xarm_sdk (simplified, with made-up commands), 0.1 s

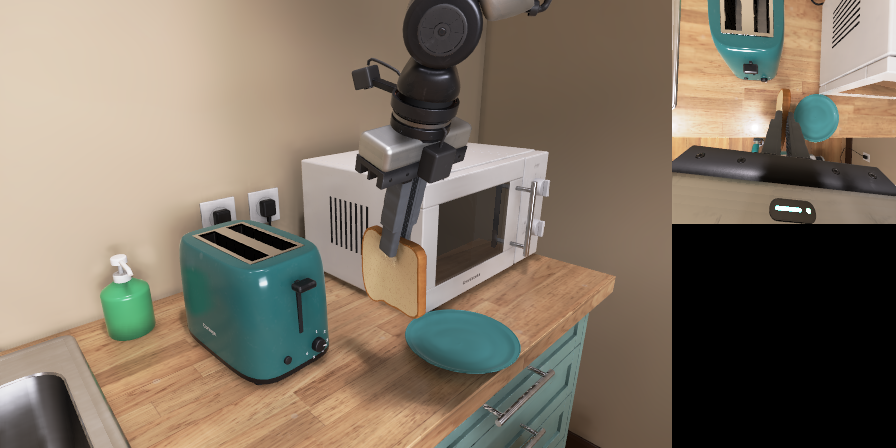R 513 104 236, 33 -14 -93, -10 -99 12, 8. Camera 153 505 443, 73 -61 -32, -65 -76 -3
arm.set_servo_cartesian([512.7, 103.6, 235.8, 173.0, -19.7, -3.4])
arm.set_gripper_position(54)

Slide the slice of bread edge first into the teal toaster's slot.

arm.set_servo_cartesian([512.1, 105.0, 237.5, 173.5, -19.5, -3.5])
arm.set_gripper_position(59)
